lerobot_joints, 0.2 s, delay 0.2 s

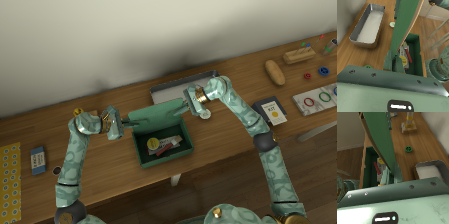R joints 109 12 -57 58 -97 95 -78, 651 40 184, -4 82 -58, 99 10 7, 8. L joints 127 50 -94 71 -60 90 -93, 637 214 185, 10 -82 -56, -100 -7 -6, 6. Torso joints 149. Base. Camera 291 159 962, 42 -10 -90, -23 -97 0
{"right_j1.pos": 108.9, "right_j2.pos": 11.7, "right_j3.pos": -57.3, "right_j4.pos": 57.5, "right_j5.pos": -96.8, "right_j6.pos": 95.0, "right_j7.pos": -78.4, "right_grip.pos": 7, "left_j1.pos": 127.3, "left_j2.pos": 50.1, "left_j3.pos": -94.3, "left_j4.pos": 71.5, "left_j5.pos": -59.5, "left_j6.pos": 89.6, "left_j7.pos": -93.0, "left_grip.pos": 5, "t1.pos": 148.8, "forward.pos": 0.0, "left.pos": 0.0, "turn_left.pos": 0.0}

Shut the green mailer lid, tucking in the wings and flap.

{"right_j1.pos": 101.4, "right_j2.pos": 20.5, "right_j3.pos": -54.2, "right_j4.pos": 83.4, "right_j5.pos": -102.9, "right_j6.pos": 80.5, "right_j7.pos": -70.0, "right_grip.pos": 4, "left_j1.pos": 127.5, "left_j2.pos": 60.8, "left_j3.pos": -93.0, "left_j4.pos": 91.6, "left_j5.pos": -60.0, "left_j6.pos": 71.2, "left_j7.pos": -92.7, "left_grip.pos": 0, "t1.pos": 148.8, "forward.pos": 0.1, "left.pos": 0.0, "turn_left.pos": 0.0}
